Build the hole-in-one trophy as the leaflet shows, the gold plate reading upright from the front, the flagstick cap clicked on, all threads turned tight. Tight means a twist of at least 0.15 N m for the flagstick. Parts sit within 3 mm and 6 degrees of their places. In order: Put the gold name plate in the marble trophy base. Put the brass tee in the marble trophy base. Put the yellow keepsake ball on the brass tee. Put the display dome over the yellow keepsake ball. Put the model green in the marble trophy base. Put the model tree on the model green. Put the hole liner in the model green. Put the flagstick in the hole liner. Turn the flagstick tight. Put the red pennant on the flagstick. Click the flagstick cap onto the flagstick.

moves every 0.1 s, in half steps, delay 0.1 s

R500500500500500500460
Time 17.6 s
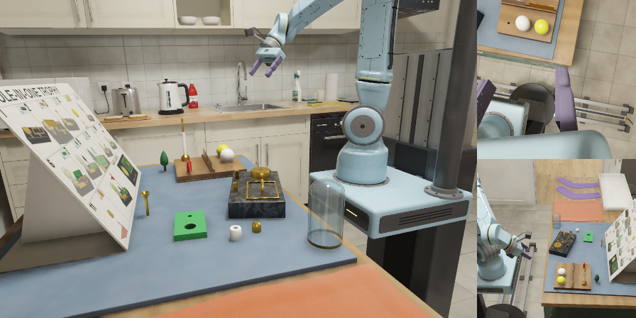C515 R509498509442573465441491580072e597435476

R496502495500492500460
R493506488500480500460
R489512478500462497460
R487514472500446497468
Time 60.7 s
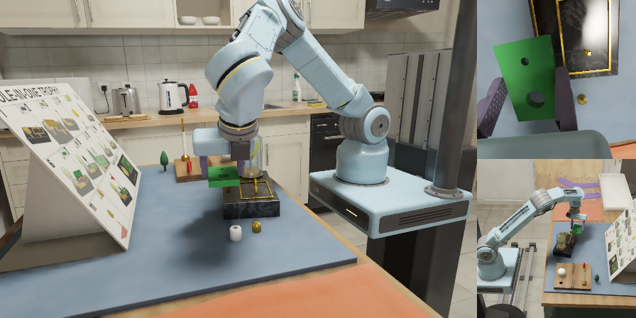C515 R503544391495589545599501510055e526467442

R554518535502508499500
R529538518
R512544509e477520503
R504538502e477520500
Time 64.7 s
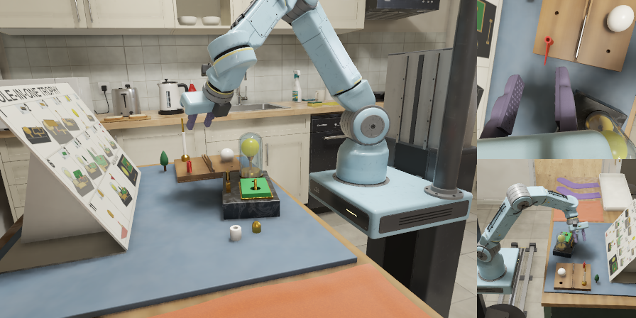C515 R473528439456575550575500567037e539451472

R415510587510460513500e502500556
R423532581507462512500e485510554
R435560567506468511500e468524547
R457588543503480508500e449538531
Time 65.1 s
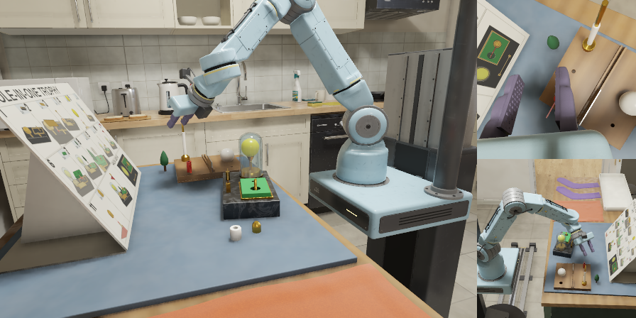C515 R456532456437567540553499584037e536453483

R479600521501490504500e439548516
R489582506e448542507
R492556506
R494526502
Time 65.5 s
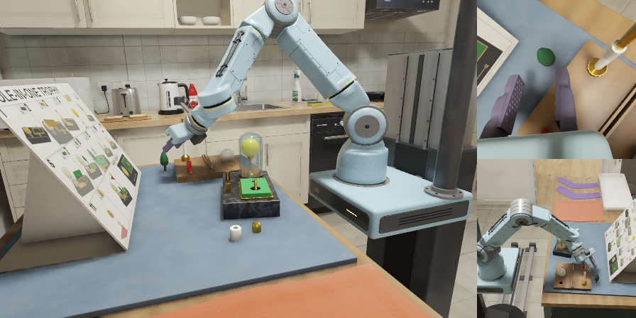C515 R450550461433564536548500588037e525461485

hold
hold
R500500500
R498504501
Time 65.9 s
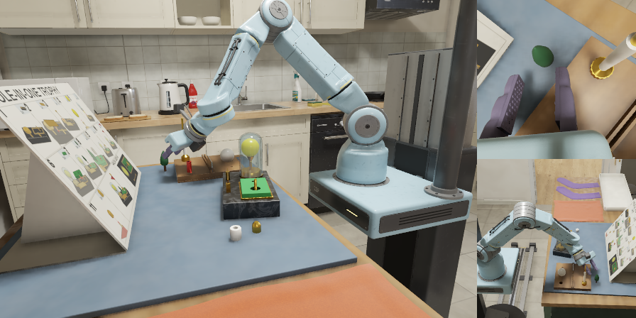C515 R450552461433564536548500588037e524462485

R489512506
R478522511
R472526513
R472524513
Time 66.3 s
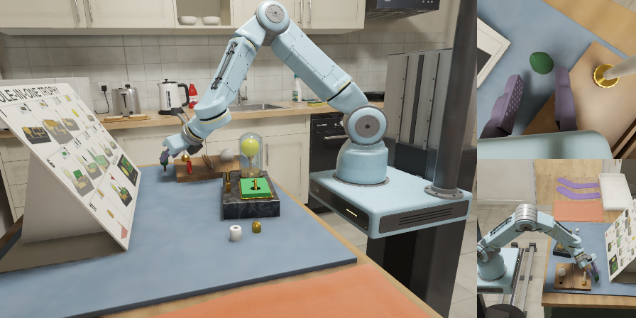C515 R446556463433564536548500588037e521465486

R479520509
R485514504
R492506499
hold
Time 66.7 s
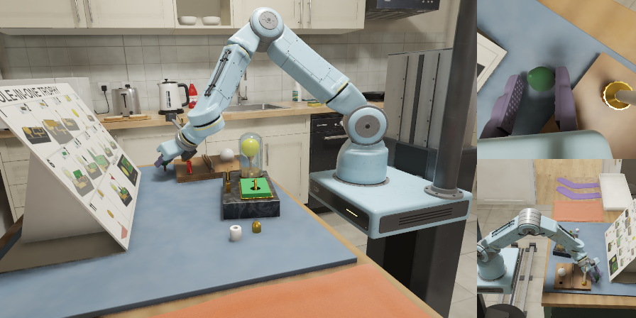C515 R442559464433564536548500588037e518469487

R500500500
R500500500500500500481
hold
hold
hold
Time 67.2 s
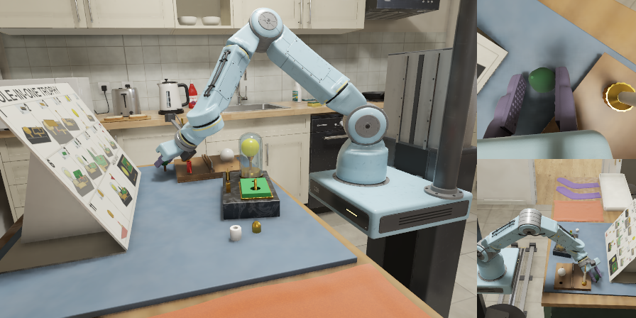C515 R442559464433564536548500588023e518469486

hold
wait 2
R500500500500500500490
hold
hold
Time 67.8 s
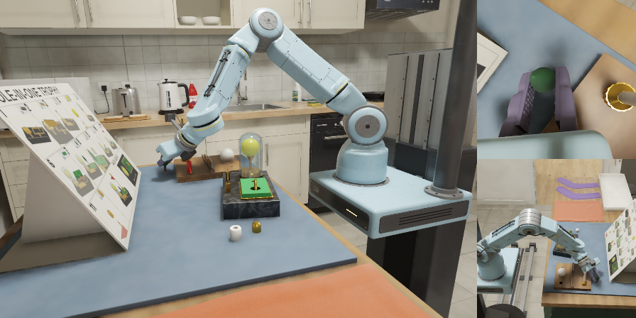C515 R442559464433564536548500588023e518469486

hold
hold
R500480500
R500458500
R503440498e532468506
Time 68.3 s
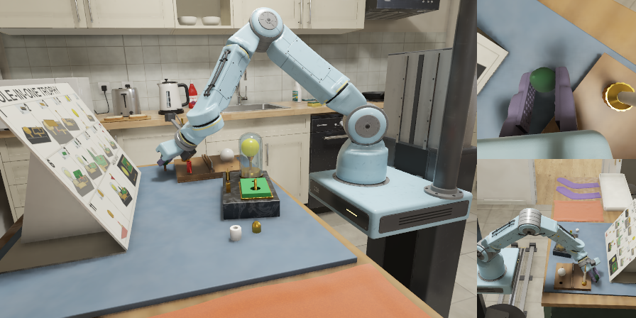C515 R442556464433564536548500588023e520466486

R505434496
R507426492500498500500
R510424487500496500500
R518424481500496500500
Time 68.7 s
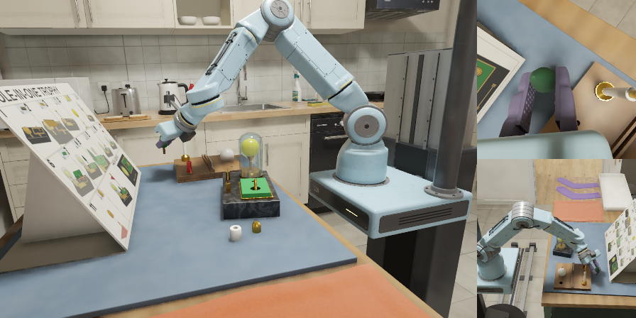C515 R444541463432564535546500589023e529458486

R529424473500494500500e555460493
R546436455500488500500
R561454441500484500500
R573474427500482500500
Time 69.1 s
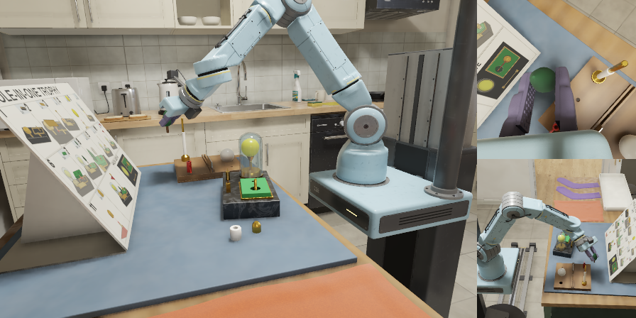C515 R454526454429564530539500592023e542449483

R581490418500482500500
R582498420499482498500e540478477
R583498417499480498500e539482478
R582498420500480500500e539484475
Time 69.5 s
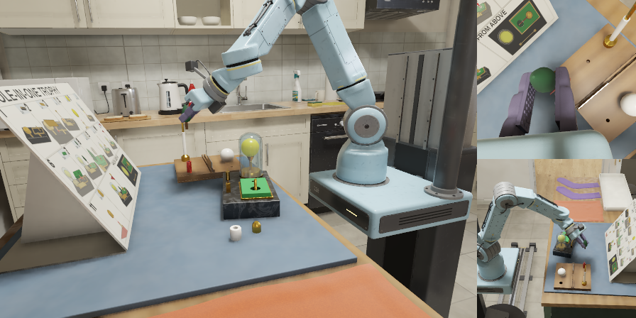C515 R472524436426564519525500597023e552444478

R581500418500480500500e535486473
R582498420500480500500e532486473
R584498419500480500500e528490474
R579508422500480500500
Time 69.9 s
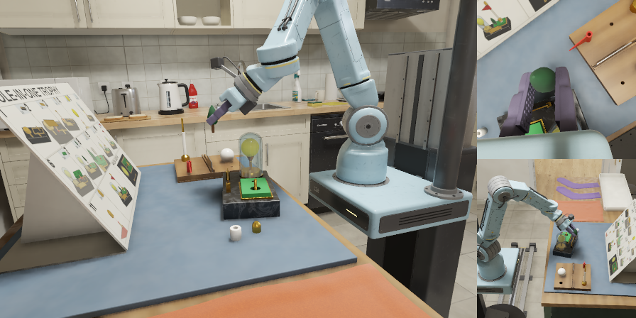C515 R490524419423564507510500600023e559441472

R571522428500482500500
R558542444500486500500
R543560457499490498500
R523568475499494498500
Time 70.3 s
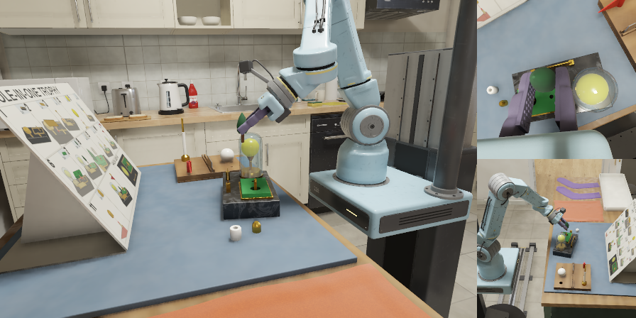C515 R503532407423564499499500600023e554443465

R515568486500496500500
R508560494e441532472
R503542498
R500524500
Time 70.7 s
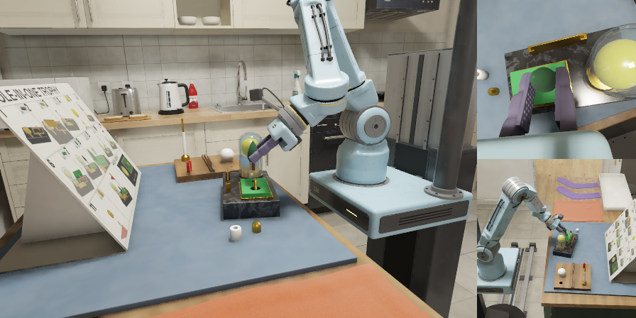C515 R505545405423564498497500600023e542450459

hold
hold
hold
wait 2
R497502500502500499500
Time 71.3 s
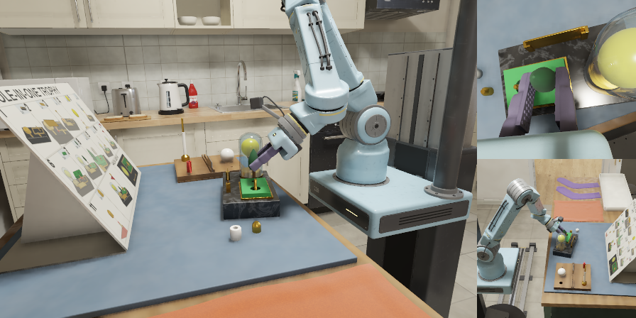C515 R505545405423564498497500600023e541450458

hold
R497502500502500499500
R500502500
R500508500
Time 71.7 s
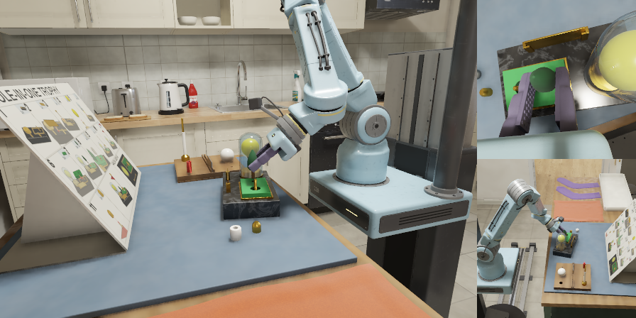C515 R505546404424565498497499600023e541451458

R500510500
R500512500
R500512500
R500512500
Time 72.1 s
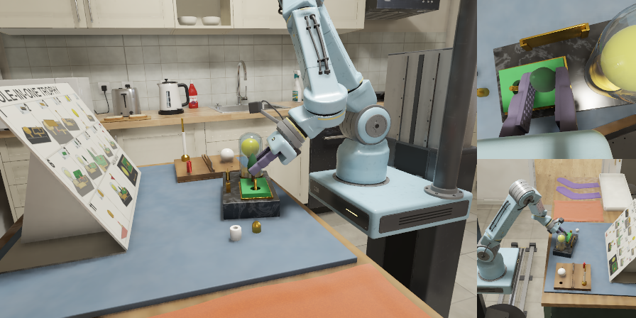C515 R505549404424565498497499600023e539452457

R500510500
R500510500
R500508500
hold
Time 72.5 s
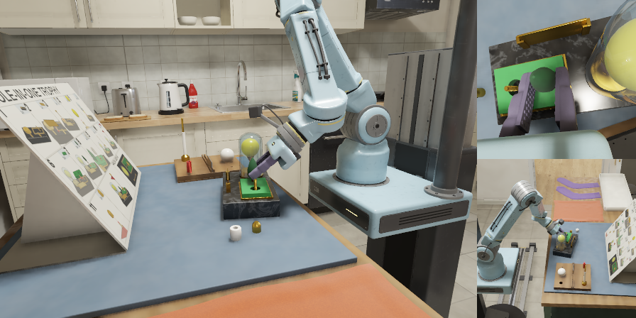C515 R505550404424564498497499600023e537453456

hold
R501502502500500500510
R500502503
hold
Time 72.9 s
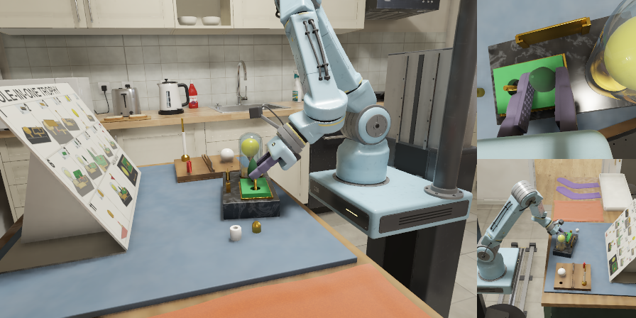C515 R505551405423564498497500600033e537454456

hold
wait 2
R503498500
R507494502
R518484504
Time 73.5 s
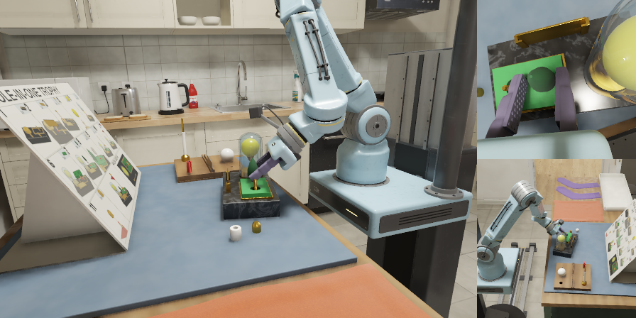C515 R505550405423564498497499600033e538453456

R527468499
R522448483500496500500
R509438458500492500500
R494464426500486500500e502502489
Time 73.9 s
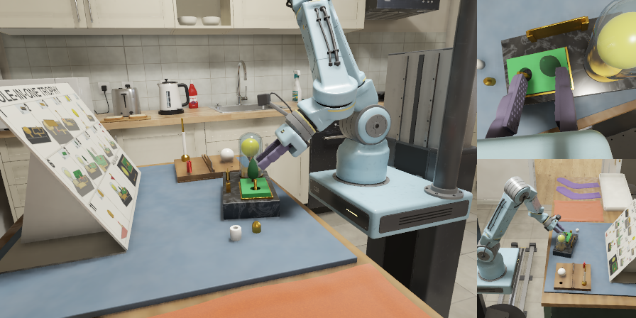C515 R509539399423564495493500600033e547447458

R483500398500478500500e458532461
R479524386500476500500e442548444
R482530390498478501500e447550440
R484544409498480501500e451552442
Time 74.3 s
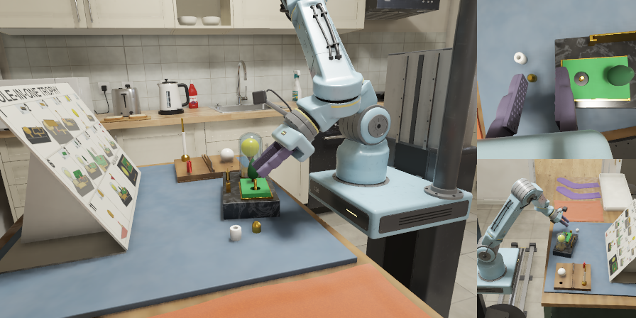C515 R506544376425564482477500597033e538456448

R484556432500484500500e453554448
R488552464
R490542487
R493524498
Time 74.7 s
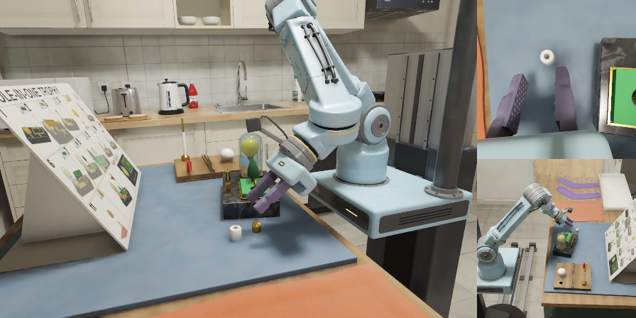C515 R503553369426564479472500596033e530465439

R497508500
hold
hold
R486512495
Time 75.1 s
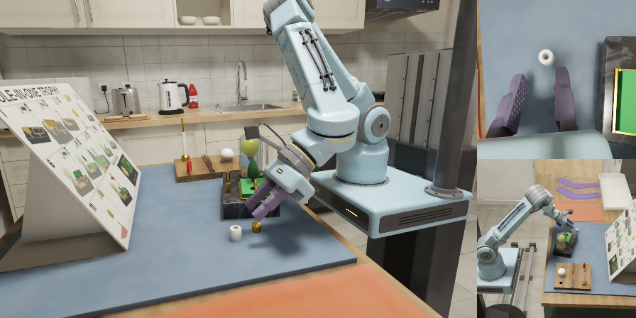C515 R503554369426564479472500596033e529466438

R476522491498498501500
R470528487
R473522491
R480518490
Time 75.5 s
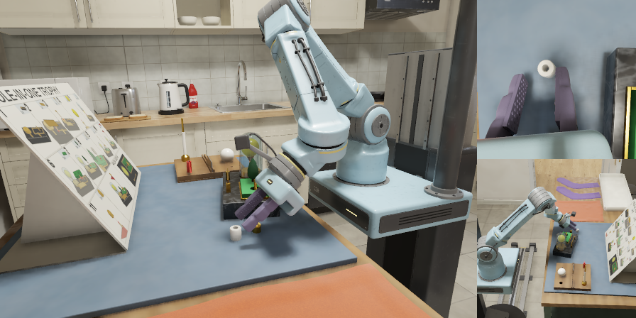C515 R497560366426564478471500596033e526470436

R486512491
R495506494
R499502498
hold
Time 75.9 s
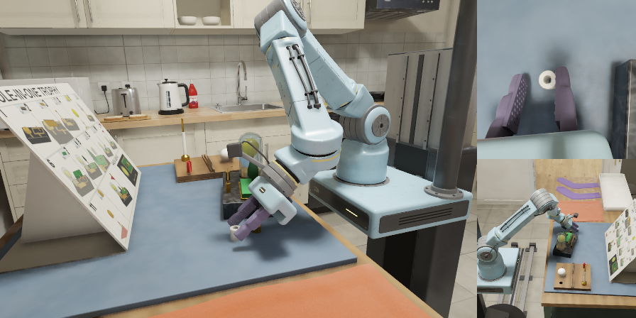C515 R495561365426564478471500596033e525472435

R500500500500500500480
R500500500
hold
hold
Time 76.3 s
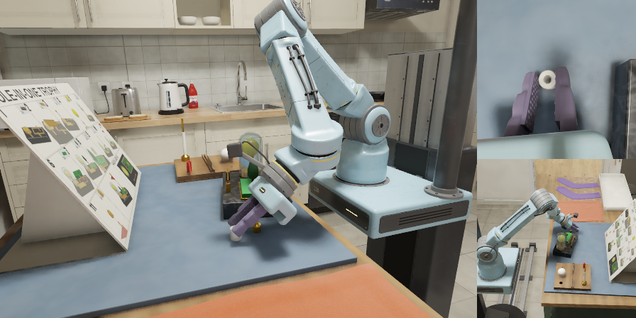C515 R495561365426564478471500596019e525472435

hold
hold
R503484508500500500490
R506468518e509476526
R515456539
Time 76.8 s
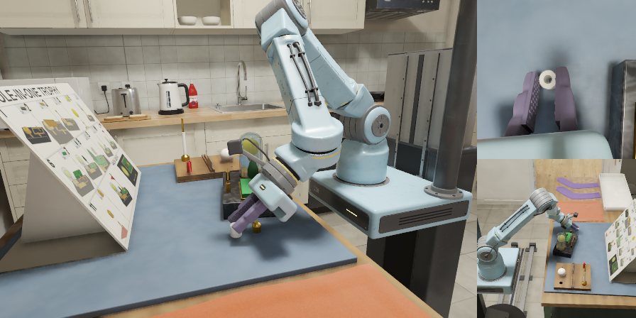C515 R496557367426564478471500596018e526470438

R519454558
R527450572499502498500
R528450579
R526456573e548448564
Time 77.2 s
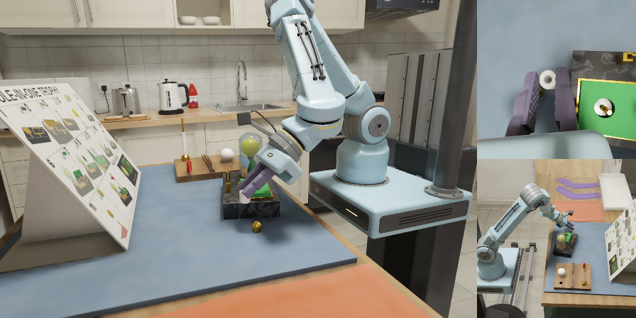C515 R501547382426564478472501596018e534457451

R524464565e546456558
R516480548e533472537
R509496526
hold
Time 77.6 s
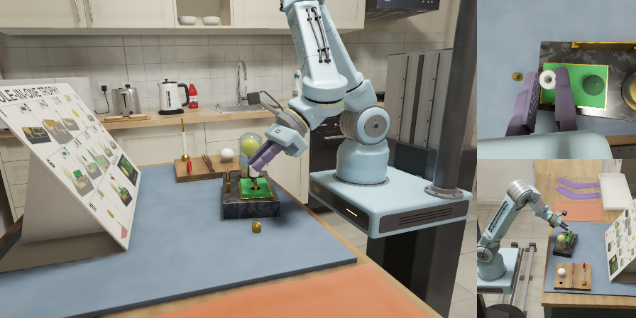C515 R505542392426564478472501596018e541450460

R501502502
R500500500
hold
hold
R500502500501500502500
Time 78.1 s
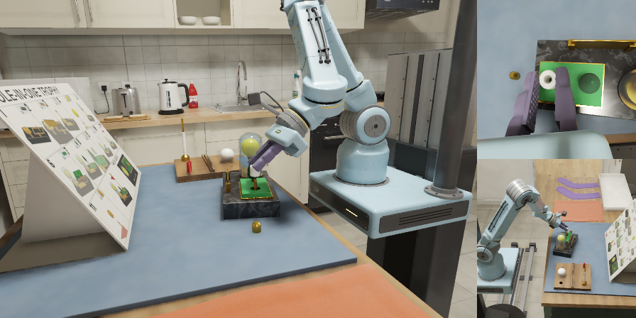C515 R505542393426564478472501596018e541450460

R501502502
R501506502
R500510500
R500512500
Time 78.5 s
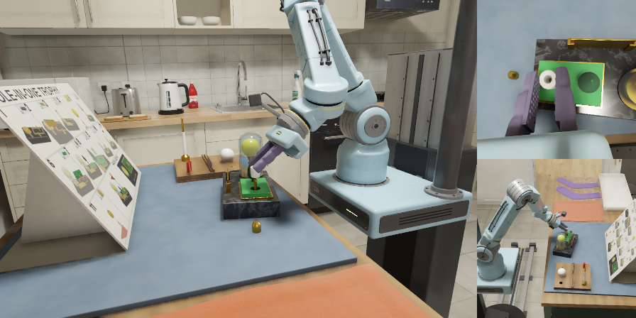C515 R505544393426564478472500596018e540451459

R500510500
R500512500
R500512500
R500512500
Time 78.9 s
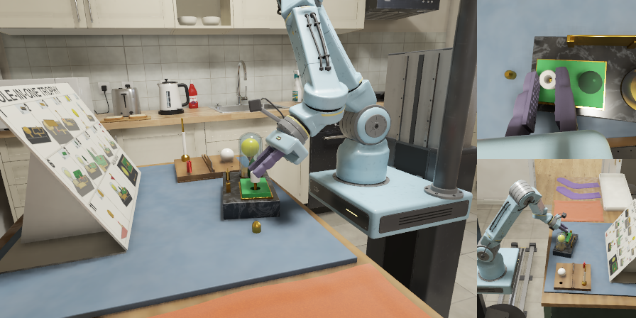C515 R505546393426564478472500596018e538452458

R500510500
R500512500
R501512502
R500512500
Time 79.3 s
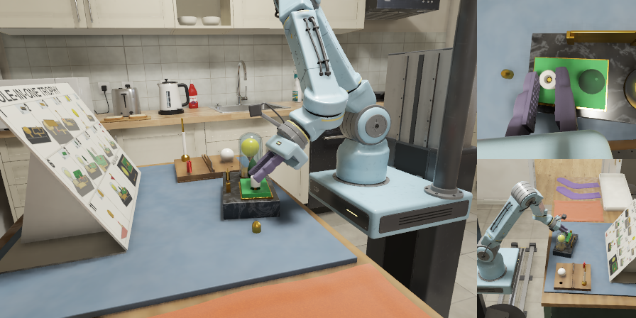C515 R505549393426564478472500596018e537454456

R500512500
R500512500
R500510500
R500510500
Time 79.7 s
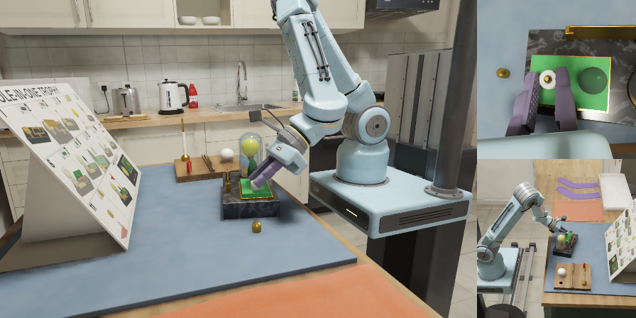C515 R505551393426564478472500596018e535455455

R500510500
R500506500
hold
hold
R498502501500500500510
